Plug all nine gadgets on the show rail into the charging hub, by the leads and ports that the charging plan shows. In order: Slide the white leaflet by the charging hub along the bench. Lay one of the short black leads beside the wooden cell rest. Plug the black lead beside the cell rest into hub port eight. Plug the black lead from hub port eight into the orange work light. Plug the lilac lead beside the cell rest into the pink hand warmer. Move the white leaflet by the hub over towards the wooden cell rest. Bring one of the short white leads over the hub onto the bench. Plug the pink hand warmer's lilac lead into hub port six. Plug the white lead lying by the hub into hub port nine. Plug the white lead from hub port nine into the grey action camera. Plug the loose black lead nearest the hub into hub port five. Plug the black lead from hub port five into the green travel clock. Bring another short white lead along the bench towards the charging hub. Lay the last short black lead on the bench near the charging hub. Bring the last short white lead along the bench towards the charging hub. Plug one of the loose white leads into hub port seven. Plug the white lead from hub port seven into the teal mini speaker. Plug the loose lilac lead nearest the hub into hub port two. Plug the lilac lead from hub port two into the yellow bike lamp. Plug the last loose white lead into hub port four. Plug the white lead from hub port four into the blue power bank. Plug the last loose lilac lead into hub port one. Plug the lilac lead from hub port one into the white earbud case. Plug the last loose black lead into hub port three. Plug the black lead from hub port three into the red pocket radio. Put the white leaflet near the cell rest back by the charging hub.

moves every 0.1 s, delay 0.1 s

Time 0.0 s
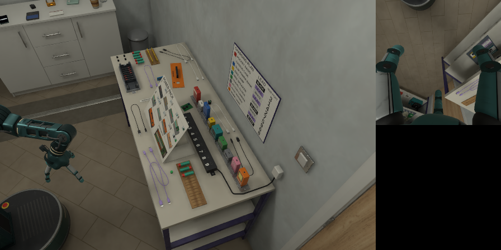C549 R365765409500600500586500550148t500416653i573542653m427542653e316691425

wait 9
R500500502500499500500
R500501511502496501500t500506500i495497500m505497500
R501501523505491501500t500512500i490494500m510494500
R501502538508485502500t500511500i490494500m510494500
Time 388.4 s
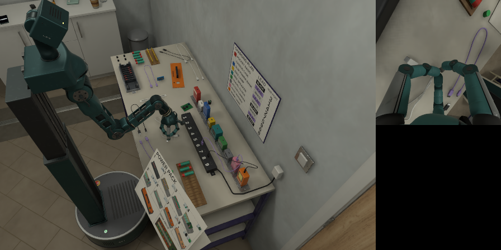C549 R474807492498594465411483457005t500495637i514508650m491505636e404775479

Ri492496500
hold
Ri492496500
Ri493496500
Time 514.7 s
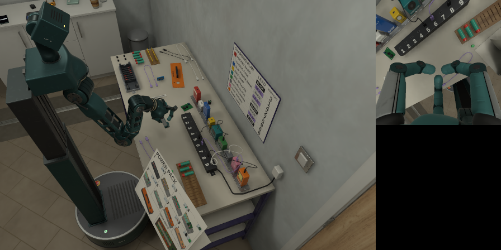C549 R474761480532595505433526431015t500484637i514508637m486508636e419773466

R500500499 B499500506
B498500513
B498500521
R500500501 B497500528
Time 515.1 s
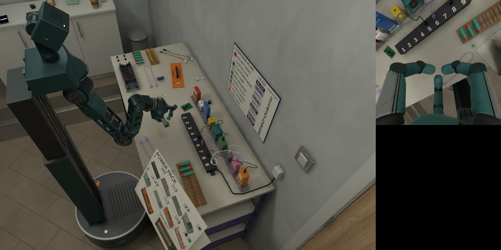C549 R473762482532595506435526429015t500484637i514508637m486508636e419773467

B496500535
R500500501 B495500541
B495500547
B494500553
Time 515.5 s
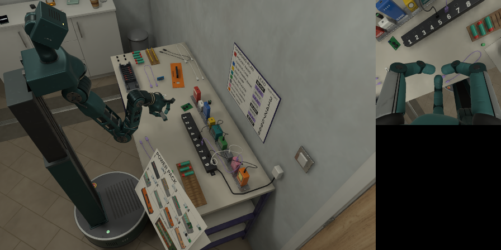C549 R469762493531595509443526422015t500484637i514508637m486508636e417773472

B494500558
B493500564
B493499568
R499500501 B492499573
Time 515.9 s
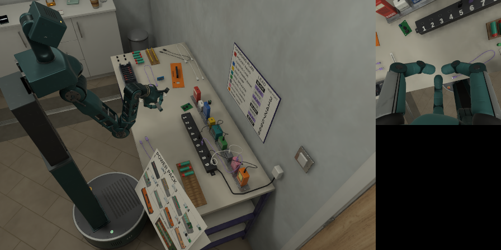C549 R460762509529595514457526414015t500484637i514508637m486508636e412773479

B491499577
B491499579
B491499582
B491499584
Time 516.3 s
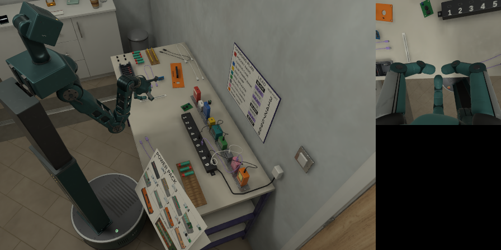C549 R443762528525595520477526406015t500484637i514508637m486508636e404773488

B490499587
B490499588
B490499589
B490499588
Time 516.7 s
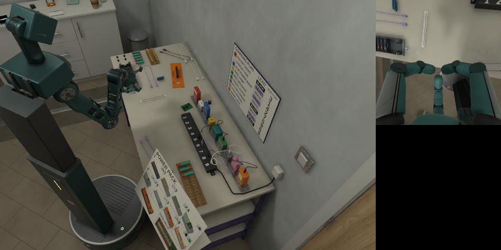C549 R421762544519595526501526403015t500484637i514508637m486508636e393773495

B490499588
B490499586
B491499584
B491499582
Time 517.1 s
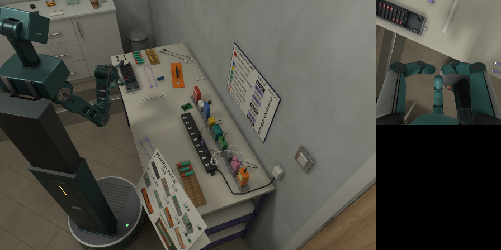C549 R395762553512595530526526407015t500484637i514508637m486508636e380773498

B491499580
B492499576
B492499571
B493499567
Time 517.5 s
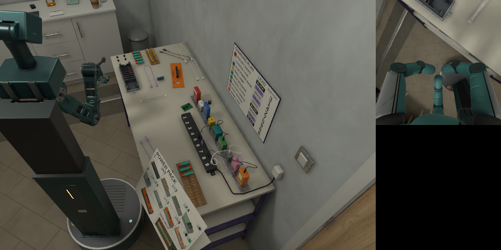C549 R370762556505595532546526415015t500484637i514508637m486508636e368773499

R501500500 B493499562
B494499557
B494499552
B495499545
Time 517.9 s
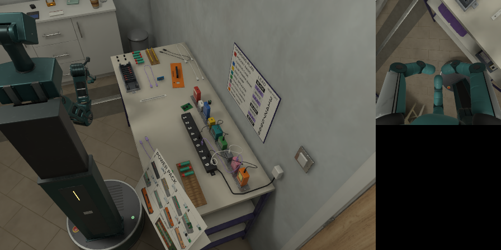C549 R351762554499595532560526425015t500484637i514508637m486508636e358773498

B496499539
B497499533
R501500501499500500500 B497499527
B498499519
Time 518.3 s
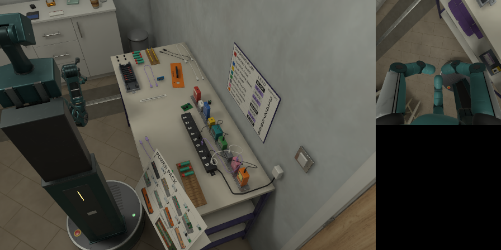C549 R339762551496595532568526432015t500484637i514508637m486508636e352773496

B499500512
R501500499
B503500501
B509500500
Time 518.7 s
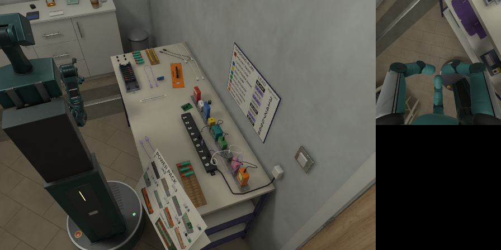C549 R336761550495595531570526434015t500484637i514508637m486508636e350773496

B517500501
B524500502
B530500503
B537500504
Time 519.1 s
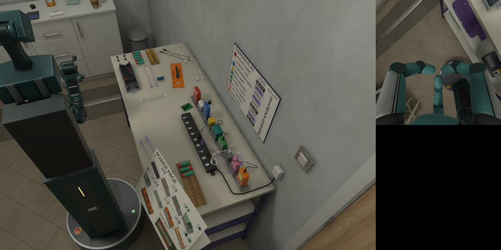C549 R335761557495595531570526433015t500484637i514508637m486508636e348773501

B543500504
B549500503
B553500503
B558500503
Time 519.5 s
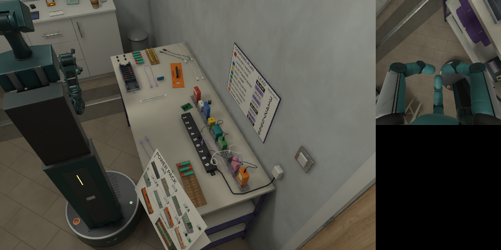C549 R328761574495595531570526433015t500484637i514508637m486508636e342773517

B563500502
B567500502
B569500502
B572501502
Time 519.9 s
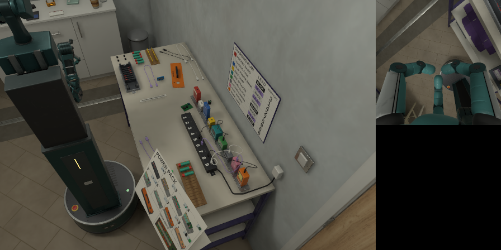C549 R318761599495595531570526433015t500484637i514508637m486508636e333773541

B575501502
B576501501
B576501500
B576500500
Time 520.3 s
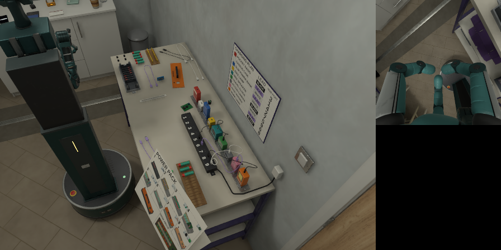C549 R306762628495595531570526434015t500484637i514508637m486508636e321773570

B575500499
B574500500
B572501501
B569500500
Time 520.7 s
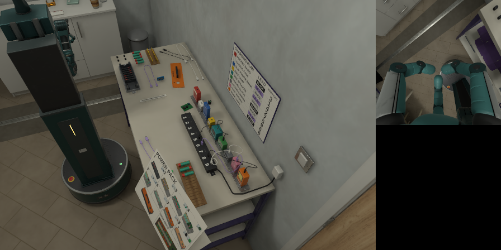C549 R294762657495595531570526434015t500484637i514508637m486508636e310773599

B566500499
B563500499
B558500500
B553500500
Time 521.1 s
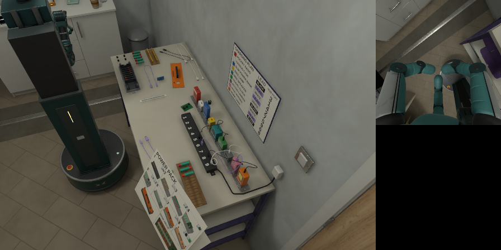C549 R284762683495595531570525434015t500484637i514508637m486508636e299773625

B547500500
B542500500
B536500500
B530500500
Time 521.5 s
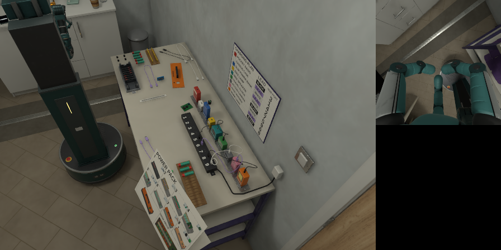C549 R277762700495595531570525434015t500484637i514508637m486508636e292773644

B523500500
B516500500
B509500500
hold
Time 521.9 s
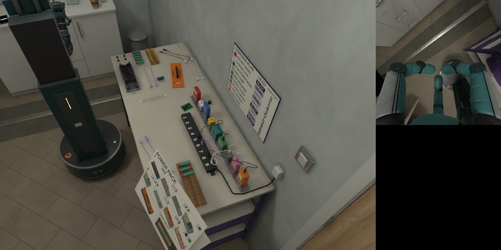C549 R274762709495595531571525434015t500484637i514508637m486508636e288773654

hold
hold
hold
hold
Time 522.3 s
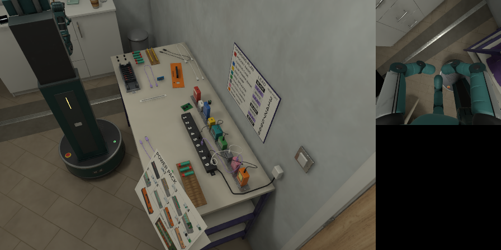C549 R274761708495595531570526434015t500484637i514508637m486508636e288773655

hold
B500500497
B501500492
B503500484
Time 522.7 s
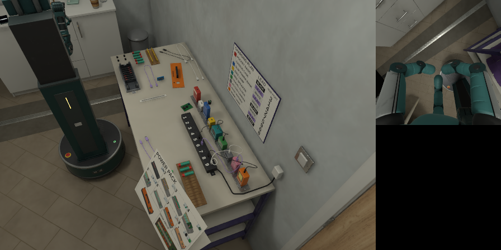C549 R274762709495595531570526433015t500484637i514508637m486508636e288773654

B504500476
B504500469
R501500501 B505500463
B507500457
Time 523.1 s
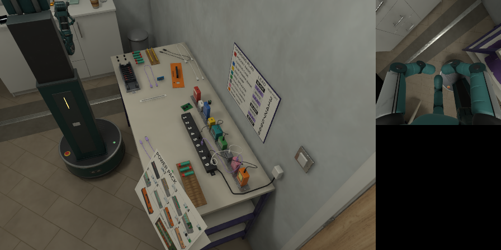C549 R282762712497595531565525429015t500484637i514508637m486508636e291773656

B508500451
B508500445
B508499439
B509499434
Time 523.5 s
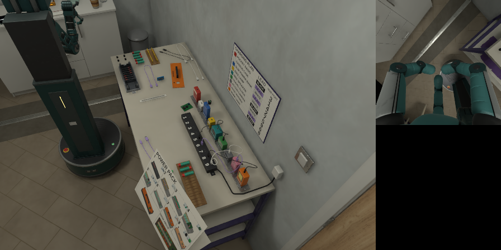C549 R297761715502595531554525420015t500484637i514508637m486508636e298772659

B510499431
R501500500 B511499426
B512499422
B512499419
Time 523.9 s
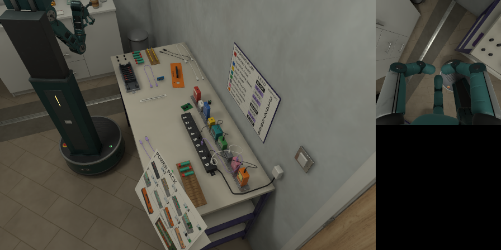C549 R320761716508595530536526410015t500484637i514508637m486508636e309772660

B512499417
R500500499 B513499415
B513499413
B513499412
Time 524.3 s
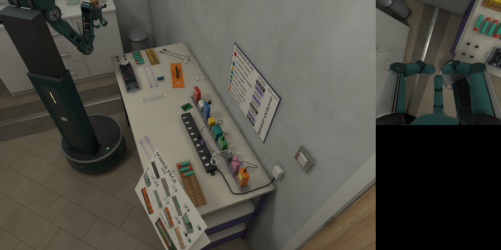C549 R346761711515595528514526404015t500484637i514508637m486508636e321772660

B513499411
B513499411
B513499413
B512499415
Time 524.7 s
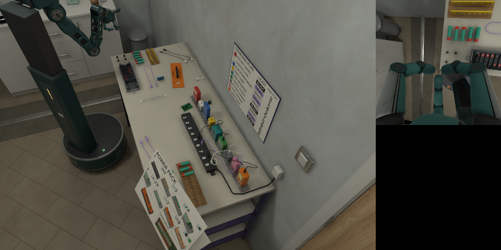C549 R371762699522595523489525404015t500484637i514508637m486508636e334773656

B512499416
B512499419
B512499422
B511499426
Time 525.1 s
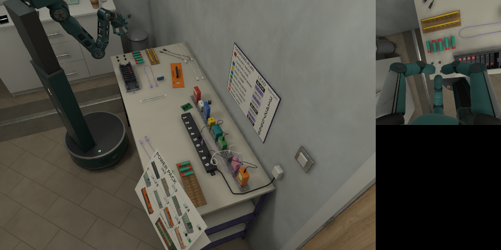C549 R391762682527595517466526410015t500484637i514508637m486508636e346773649

B510499429
B509499434
B509499439
B508499445
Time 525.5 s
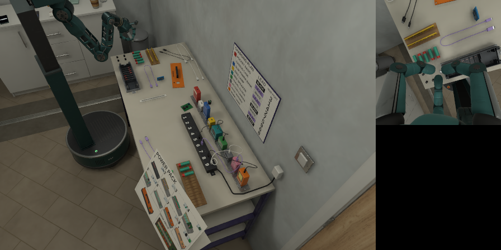C549 R405762665529595511448526418015t500484637i514508637m486508636e353773642

B507499451
R500500501 B506499457
B506499463
B505499469
